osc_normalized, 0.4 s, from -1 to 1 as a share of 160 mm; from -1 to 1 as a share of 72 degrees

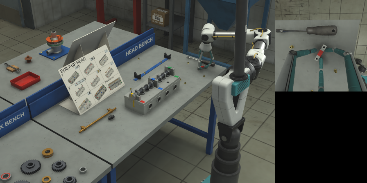R 569 -538 24, 10 -4 -99, -91 40 -10, 35, tips 0 -24 200, 20 12 200, -21 12 199. Base. Camera -777 1517 1388, 58 -60 -54, -72 -69 -2

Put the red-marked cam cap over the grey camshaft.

[-0.002, 0.001, -0.002, 0.000, 0.000, 0.000, 0.69, 0.000, 0.041, 0.000, -0.036, -0.020, -0.001, 0.025, -0.014, -0.005, 0.000, 0.000, 0.000]
